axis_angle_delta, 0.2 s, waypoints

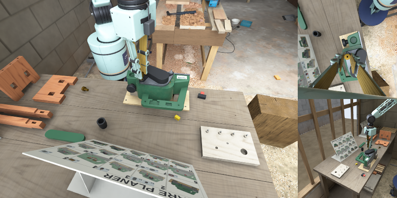R 412 -570 207, 0 0 -100, 41 91 0, 25. Camera 535 -1018 582, -13 62 -77, 99 16 -4

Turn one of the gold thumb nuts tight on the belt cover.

position: 0.0 0.0 0.2; rotation: 0.00 0.00 -1.00 21.0; gripper: 0.0
